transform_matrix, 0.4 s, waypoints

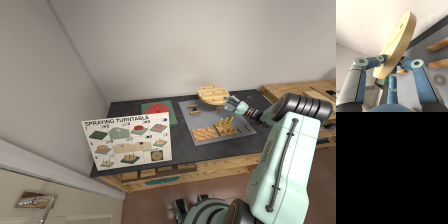R 576 -278 158, 81 58 -5, -4 -4 -100, 8, tips 0 -18 145, 5 6 141, -6 6 141. Base. Camera 51 199 692, 66 -10 -74, -14 -99 0
matrix: 0.583 -0.036 0.812 0.576 -0.813 -0.037 0.582 -0.278 0.009 -0.999 -0.051 0.158; gripper: 0.008; thumb: 0.000 -0.018 0.145; index: 0.005 0.006 0.141; middle: -0.006 0.006 0.141
base: 0.000 0.000 0.000

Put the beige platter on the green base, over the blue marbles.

matrix: 0.558 -0.039 0.829 0.574 -0.830 -0.031 0.557 -0.192 0.003 -0.999 -0.050 0.159; gripper: 0.015; thumb: 0.000 0.014 0.122; index: -0.003 -0.018 0.129; middle: 0.002 -0.017 0.129
